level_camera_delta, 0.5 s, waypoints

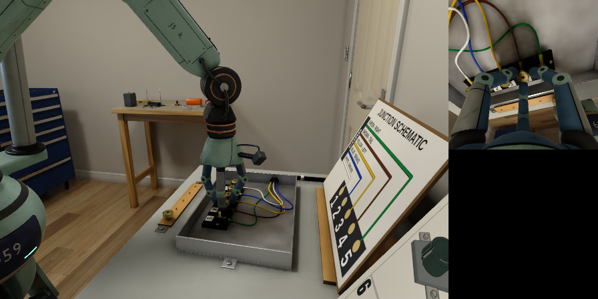R -9 305 571, 1 100 0, -91 0 -41, 24, tips 0 -20 147, 17 10 147, -17 10 147. Base. Camera 343, -1 31 95, 100 3 0

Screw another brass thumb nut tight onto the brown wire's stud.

R500495500500442500500t500500499i500500500m500500500
